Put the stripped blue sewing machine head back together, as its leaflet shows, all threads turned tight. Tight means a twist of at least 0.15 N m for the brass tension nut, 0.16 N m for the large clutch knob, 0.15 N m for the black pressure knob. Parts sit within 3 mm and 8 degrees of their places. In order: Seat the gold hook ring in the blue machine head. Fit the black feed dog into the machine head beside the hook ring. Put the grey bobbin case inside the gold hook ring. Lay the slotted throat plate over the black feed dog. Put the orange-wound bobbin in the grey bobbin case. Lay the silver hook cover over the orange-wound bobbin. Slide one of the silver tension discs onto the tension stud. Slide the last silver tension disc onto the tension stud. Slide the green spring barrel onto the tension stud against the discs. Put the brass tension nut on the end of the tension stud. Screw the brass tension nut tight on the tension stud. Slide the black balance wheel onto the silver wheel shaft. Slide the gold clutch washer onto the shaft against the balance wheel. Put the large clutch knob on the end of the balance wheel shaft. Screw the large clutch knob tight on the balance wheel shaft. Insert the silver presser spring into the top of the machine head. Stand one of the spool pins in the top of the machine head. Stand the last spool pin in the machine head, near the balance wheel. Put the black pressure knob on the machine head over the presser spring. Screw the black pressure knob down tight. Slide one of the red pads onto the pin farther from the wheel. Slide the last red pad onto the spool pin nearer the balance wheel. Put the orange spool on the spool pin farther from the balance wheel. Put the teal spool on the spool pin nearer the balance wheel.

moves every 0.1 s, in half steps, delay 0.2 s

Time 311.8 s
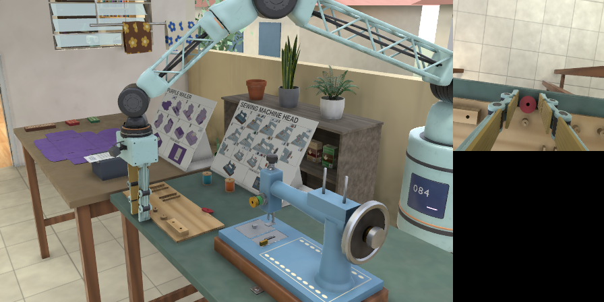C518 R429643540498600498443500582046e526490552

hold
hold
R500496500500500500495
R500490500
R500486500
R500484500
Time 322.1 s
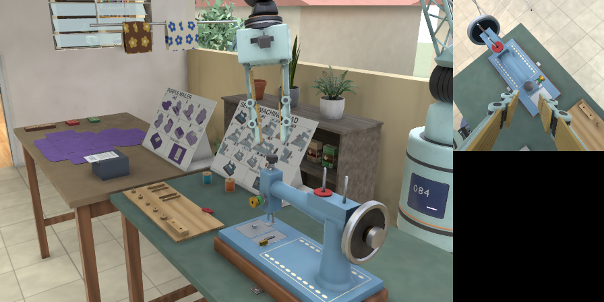C518 R520570495507597478404513524046e601411542

R451570591513524500500
R450574589513524500500
R454576586513524502500
R454580582511524502500
R454586580511524502500
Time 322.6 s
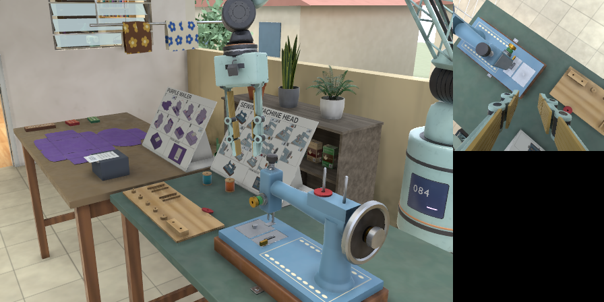C518 R507587519506599485412513546046e585419549

R453588578511524502500
R456590575511524502500
R458594569512526504500
R459598565512526504500
R461598554512524504500
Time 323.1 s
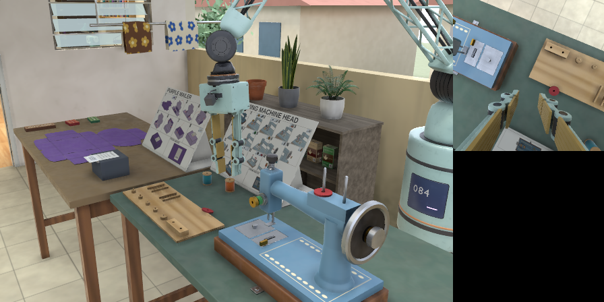C518 R495609539505599491424510565046e567432555

R464596544512524504500
R470584529510520505500
R479568518508518506500
R486548507506512506500
R492530501506508504500
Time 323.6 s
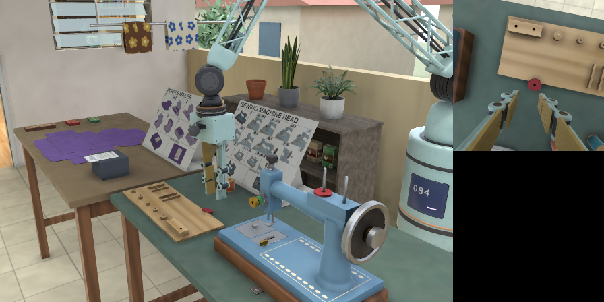C518 R486633551504600498439504579046e551449558

hold
R499506498
hold
hold
hold
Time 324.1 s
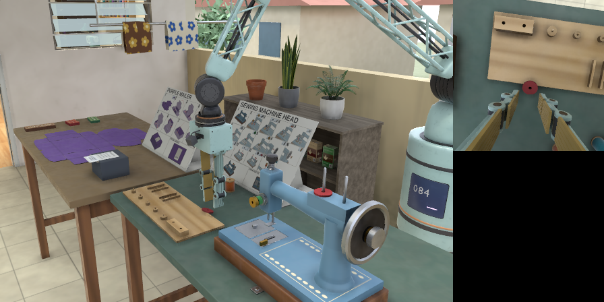C518 R484638551502600500444501583046e547454557

hold
R495510498
R490520497
R490526495
R492522496
R497512497499500503500
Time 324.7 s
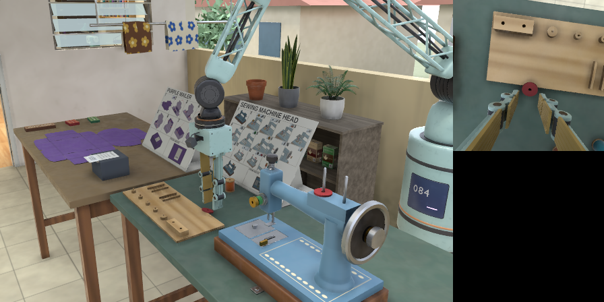C518 R483640551501600501444500583046e546456556

hold
hold
R500500500
R500502500500500500485
hold
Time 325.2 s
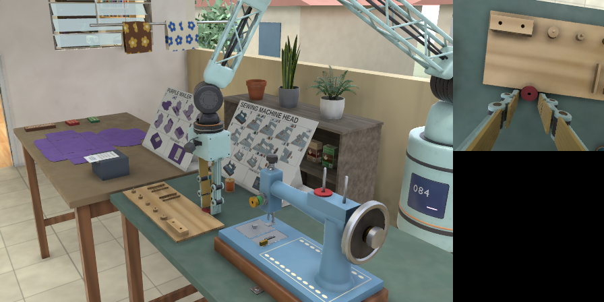C518 R483643550501600500444500583046e544458556

R500500500
hold
hold
hold
R500498500500500500495
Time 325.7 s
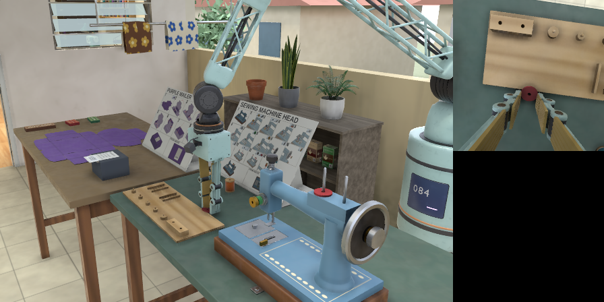C518 R482643550501600500444500583035e544458556

R500494500
R500488500
R500484500
R500486500
R500492500
hold
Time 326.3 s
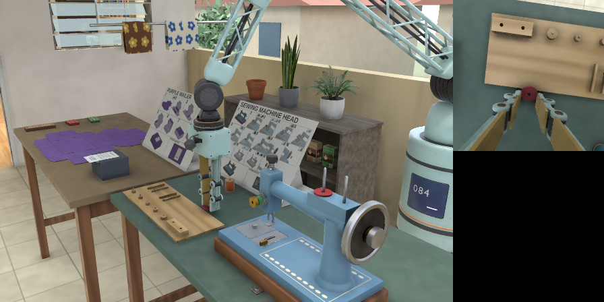C518 R483640550500600500444500583035e545457556

hold
R500488500
R501470497
R506442492504494499500
R509420484506486498500
R520402472508482497500
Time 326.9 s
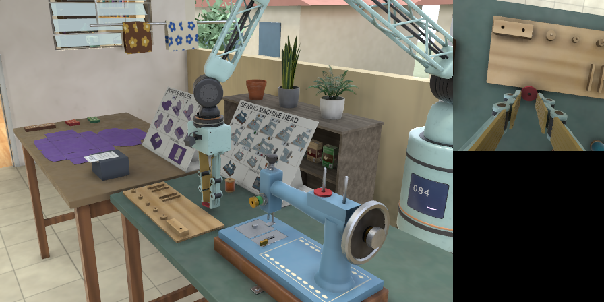C518 R483638550501600500444500583035e547454556

R527394461508482497500
R535396448509482495500
R539400442509482495500
R543404436509482495500
R546406431506482494500
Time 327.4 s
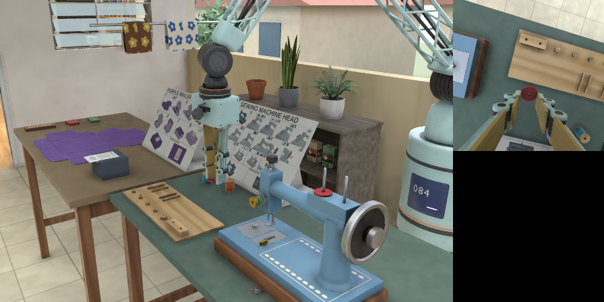C518 R488612542500600506432496573035e563437550

R548414426506482494500
R552420425508484493500
R555422422508484493500
R554424418506484494500
R555432415506484492500
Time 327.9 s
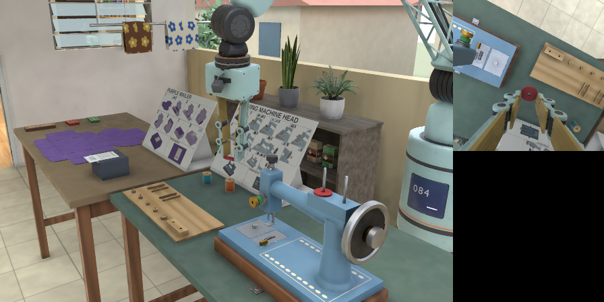C518 R499591526500599512422493562035e582423539

R558436412506484492500
R560440409506484492500
R562444409506484492500
R563450406506484492500
R564454404506484492500
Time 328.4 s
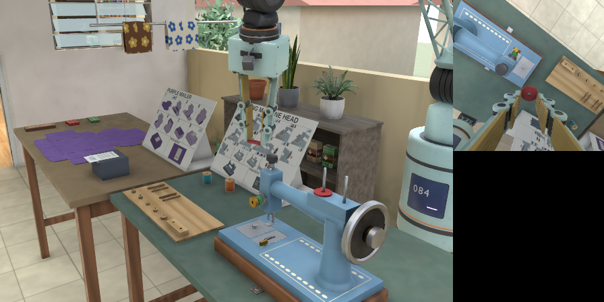C518 R516570501501598519412491547035e598416528

R566462403506484492500
R567468401506484492500
R568474398506484492500
R568480398506482492500
R566492399505482490500
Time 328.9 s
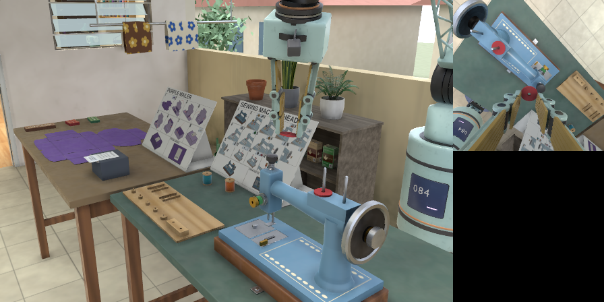C518 R531560479502597525406493534035e610414517

R568504402505482490500
R558520416505482490500
R545532434506484492500
R526542459502490493500
R511544482500494494500
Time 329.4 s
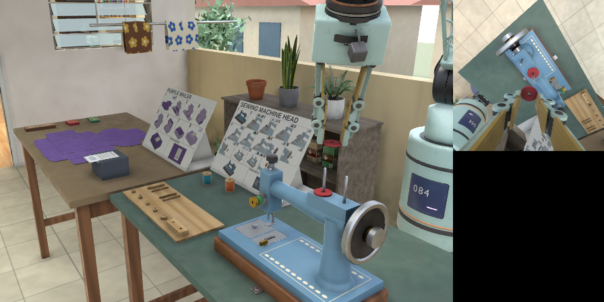C518 R549557453502595532402496518035e616418501

R502534495
R500524500497498499500
R501512502
hold
hold
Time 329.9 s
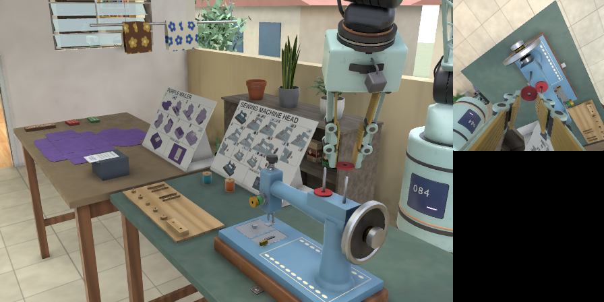C518 R554566446504594535401501510035e613423493

hold
R499502485
R498504471
R497504467
R497504473
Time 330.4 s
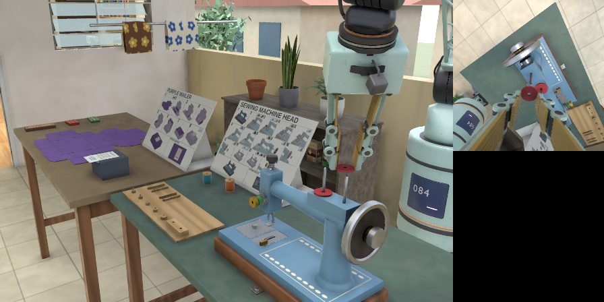C518 R554567445504594534400500510035e613423493

R497502486
hold
R500500500
hold
hold
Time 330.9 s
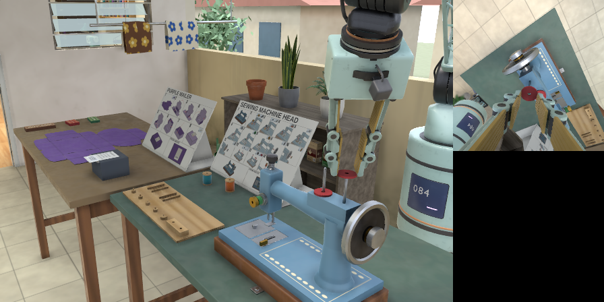C518 R553568439504594534400500510035e612426489

R500504500
R500508500
R500510500
R500508500
R500504500
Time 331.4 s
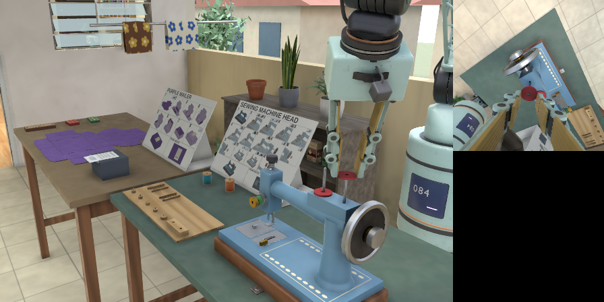C518 R553569439504594534400500510035e612426489

hold
hold
R500508500
R500518500
R500530500
R500536500
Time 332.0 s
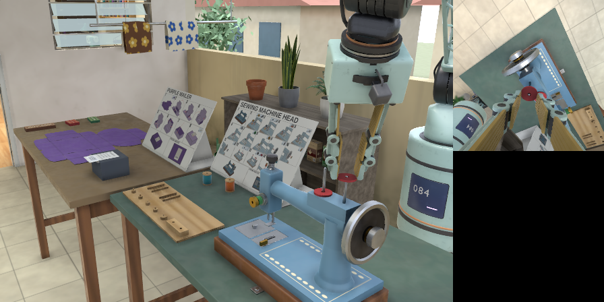C518 R553570439504594534400500510035e612427488

R500540500
R501538502
R501532502
R500520500
R499508498
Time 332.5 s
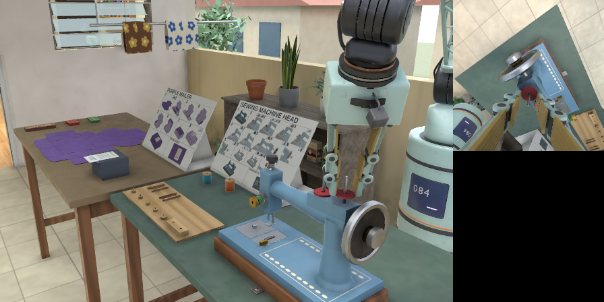C518 R553579439504594535400500510035e609430485

hold
hold
hold
hold
hold
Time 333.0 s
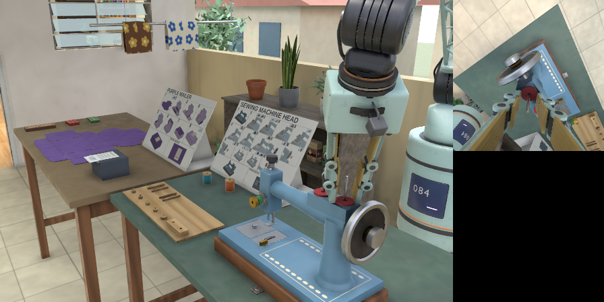C518 R553582439503594534400500510035e609431484

hold
hold
hold
R500500500500500500510
hold
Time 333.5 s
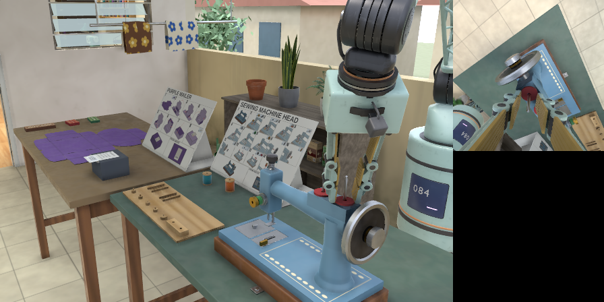C518 R553582439504594534400500510035e609431484

hold
hold
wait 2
R500494500
R500482500
R500466500
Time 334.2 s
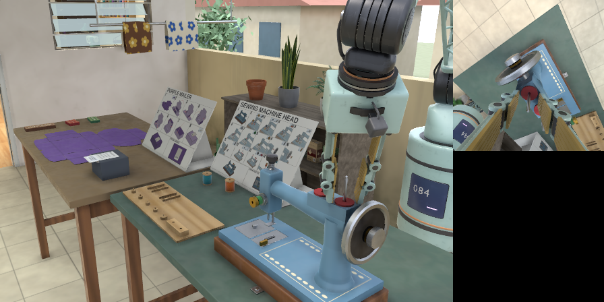C518 R553582439504594534400500510045e609431484

R500452500
R500444500
R500442500
R497438510500506500500
R491432524499514503500
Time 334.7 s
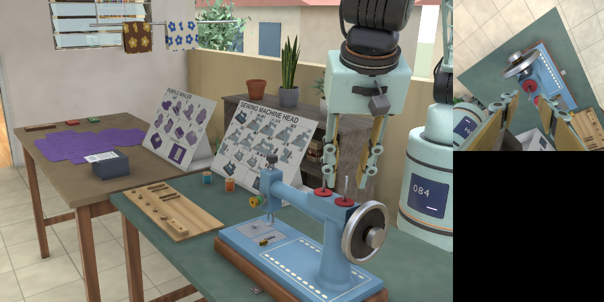C518 R553573439503594534400500510045e611427488

R482440551496522506500
R470468584494526508500
R461498607493528509500
R458516616494528508500
R459522614494524508500
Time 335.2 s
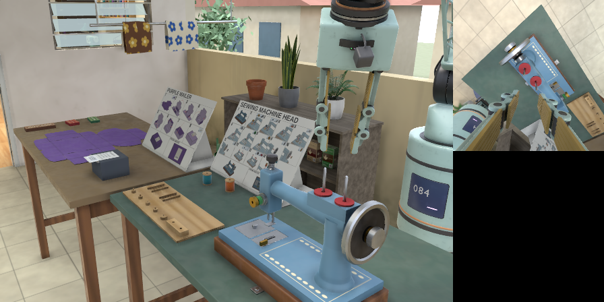C518 R550558450503595530403496523045e615418501

R460528611496522508500
R462532611496520508500
R460536609496520508500
R460538611498520507500
R461540609498520507500
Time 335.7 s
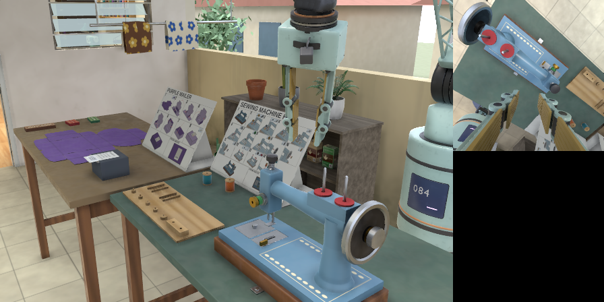C518 R539564480504597523411493545045e611412519

R463542608498520507500
R461544609496518508500
R461546607496518508500
R463548606498518505500
R462548604498518505500
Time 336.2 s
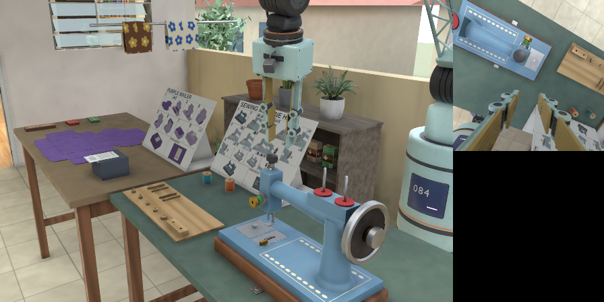C518 R529574506503598518420492560045e603412533

R460552605498520507500
R462552604498520507500
R462554604498518507500
R462556604498518505500
R464556604498520505500
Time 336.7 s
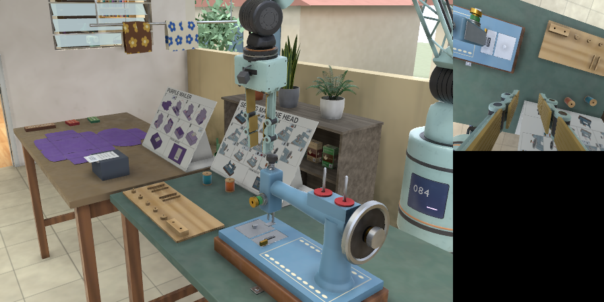C518 R518588536503599512434493575045e591416547

R461560602498520505500
R465562599498520505500
R464566597498520505500
R464570597498520505500
R466570592498522505500
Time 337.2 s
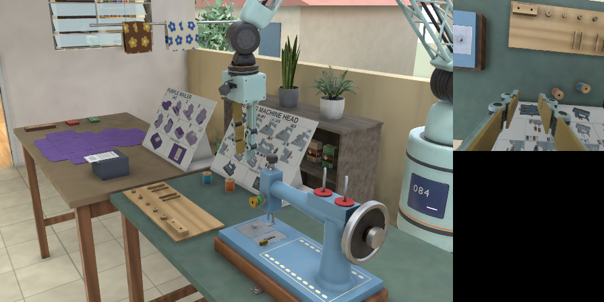C518 R508603563503600506449496586045e576424563

R468574585498522505500
R475572568498520505500
R481564549498518505500
R488550532499514504500
R493536515501510504500
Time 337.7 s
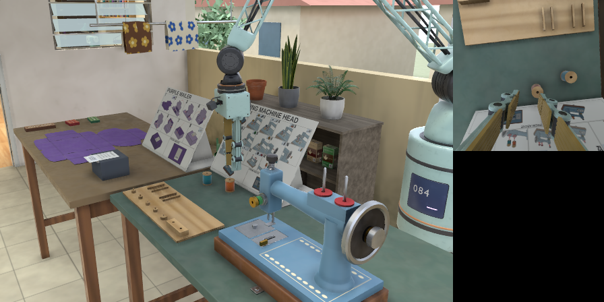C518 R500622586502600501467500595045e561438580

R498522505
R500508500501502502500
hold
hold
hold
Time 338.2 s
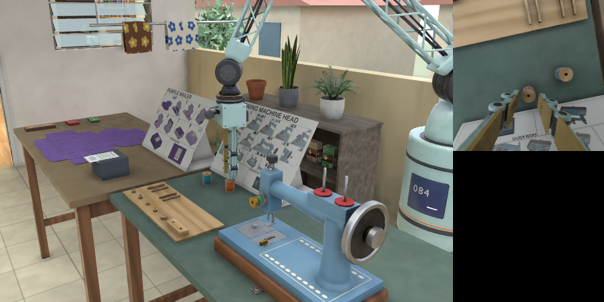C518 R499630591501600499475501597045e556443584

R497512499
R496522499
R496528499
R498528501
R500528500501500502500
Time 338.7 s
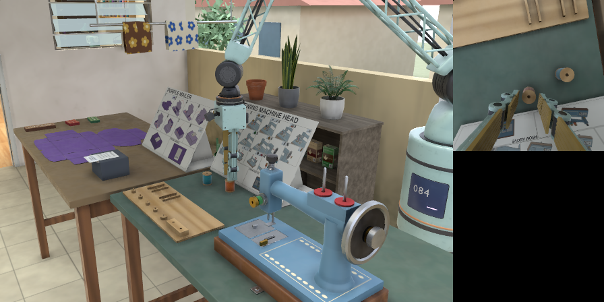C518 R498632590500600499475501597045e555445584

R500530500
R500524500
R500518500
R500508500
hold
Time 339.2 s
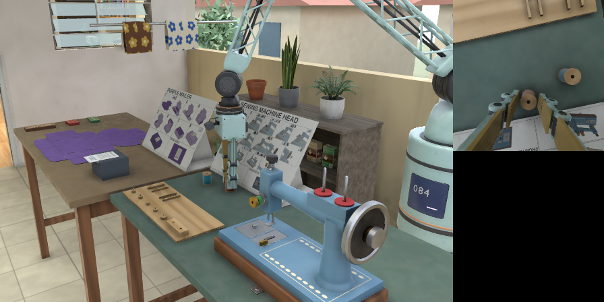C518 R498640590500600500475500597045e550450584

hold
hold
R500500500500500500481
hold
hold
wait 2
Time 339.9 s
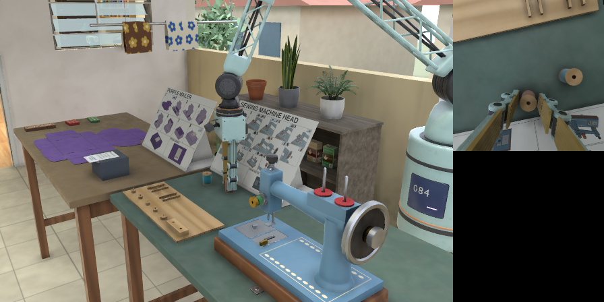C518 R498641590500600500475500597045e550451584

hold
R500494500
R500482500
R503458497500496500490
R503434490500492500500
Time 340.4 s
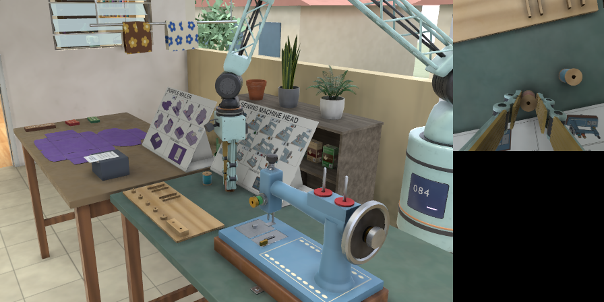C518 R498641590500600500475500597033e550450584

R510416473500486500500
R516408450499478498500
R524410430501474497500
R529416418501476496500
R531424411499476496500
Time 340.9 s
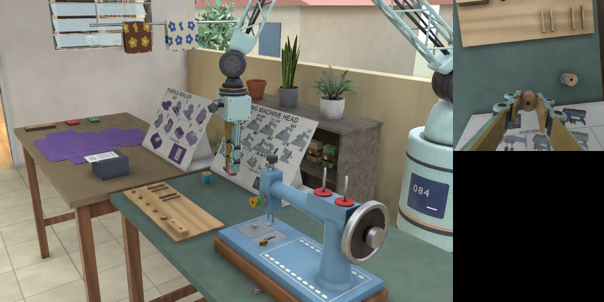C518 R501621583498600500463499593033e561437580

R532426409499476496500
R533430406497478497500
R533432406497480497500
R534434403497478497500
R535436401497478497500
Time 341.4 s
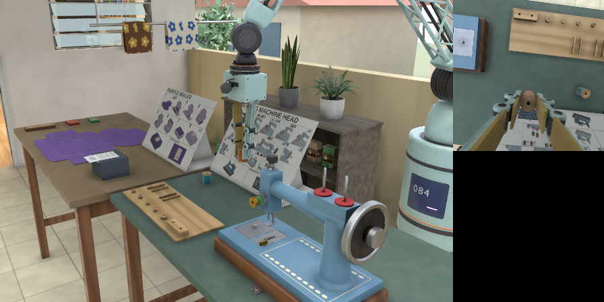C518 R509601559499600501444498583033e579422564

R535440399497480497500
R535442399496480495500
R535442399496478495500
R535442399497478497500
R537446398497480497500
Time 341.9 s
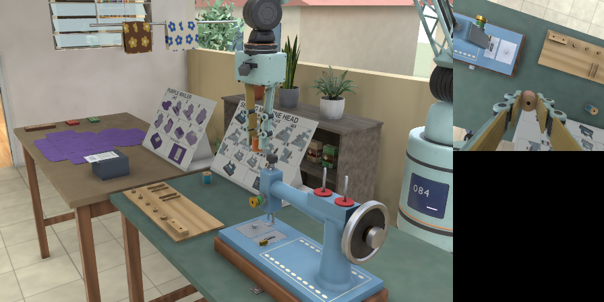C518 R518584534499600501429498571033e595413552

R535448395497480497500
R535448393497478497500
R535450395497478497500
R537454394497478497500
R537456392497476497500
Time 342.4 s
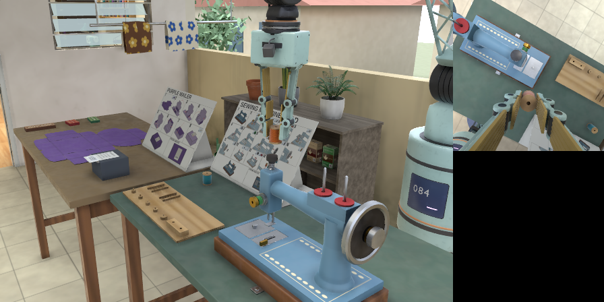C518 R528569506499600502417498555033e609407541

R538458389497476497500
R538460389495476498500
R538468389497474497500
R540474389497472497500
R535492395497470497500
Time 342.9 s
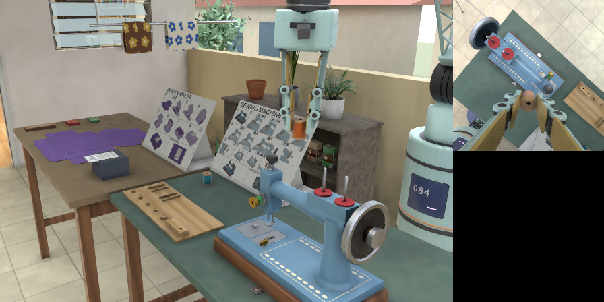C518 R538558478499600502407498536033e618405532

R531510411497470497500
R519526438495476498500
R510538469495484498500
R502536489495492498500
R499530496496496499500
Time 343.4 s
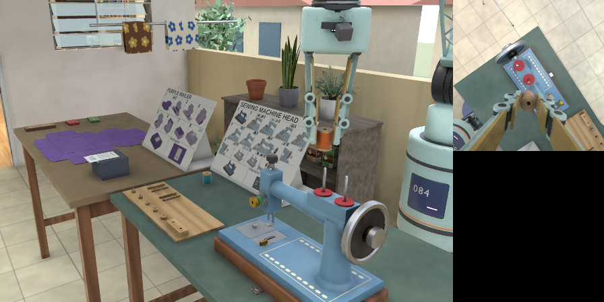C518 R546559457500600502401499512033e620408520

R500520500
hold
hold
hold
R497502486
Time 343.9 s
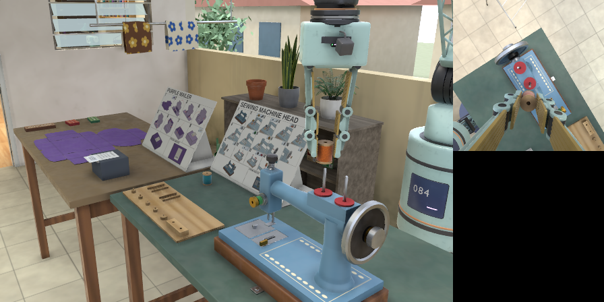C518 R546564456500600500400500510033e617409518

R497502473
R497504467
R497502473
R497500484
hold
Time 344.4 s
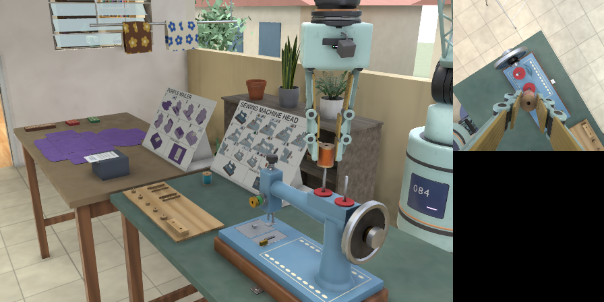C518 R546565451500600501400500510033e616411515

hold
hold
R500504500
R500508500
R500510500
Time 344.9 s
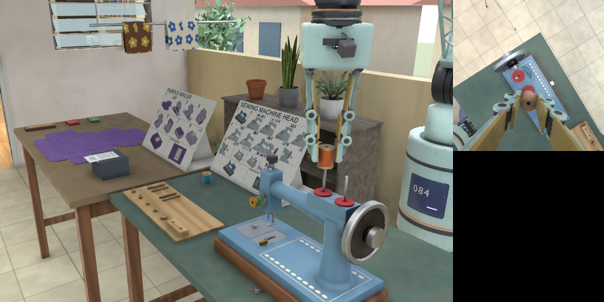C518 R545565450500600500400500510033e616411515

R500510500
hold
hold
hold
R500508500
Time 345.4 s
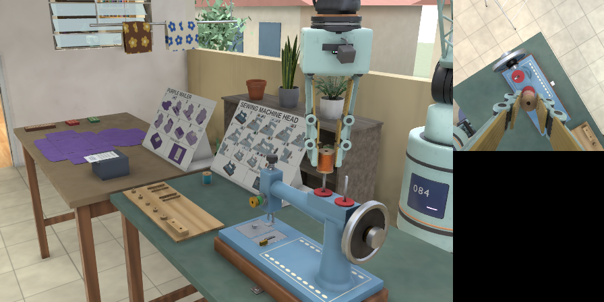C518 R545567450500600500400500510033e615412514

R500518500
R500530500
R500536500
R500538500
R503536501
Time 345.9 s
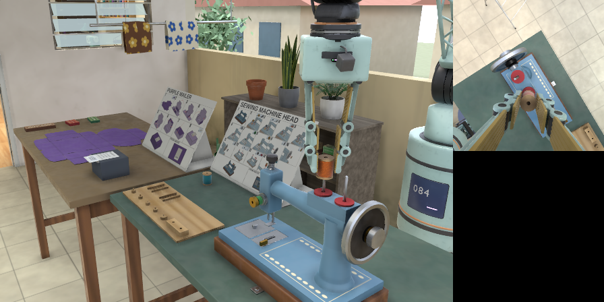C518 R545571450500600500400500510033e614413512

R500528500
R500520500
hold
hold
hold
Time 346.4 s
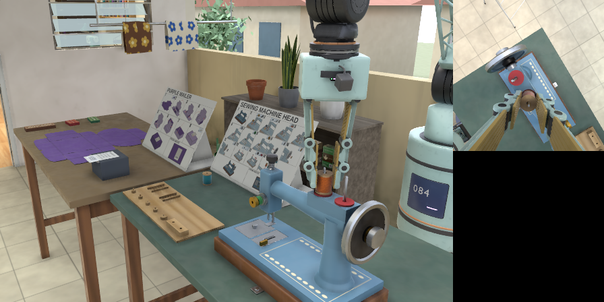C518 R545579450500600500400500510033e610416509

hold
hold
R500502500500500500511
hold
hold
